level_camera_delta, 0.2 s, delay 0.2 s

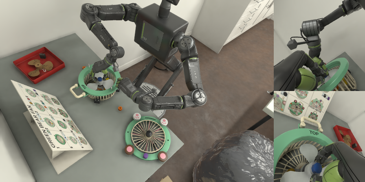R -130 864 738, 0 100 2, -98 0 -19, 35, tips 14 22 124, 24 72 125, 6 72 125, -10 42 58, -22 41 52. L 0 821 670, -49 69 53, 48 72 -50, 0, tips 14 -42 124, 23 -48 125, 6 -52 124, -10 -41 62, -22 -40 55. Base. Camera 962, 9 79 60, 99 -12 0

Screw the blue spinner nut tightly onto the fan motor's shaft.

R499501503500395498501t501499500i500501500m500500500r500498508l500499506 L490512511t501495499i501499500m501501500r500499500l500500500 B500500500
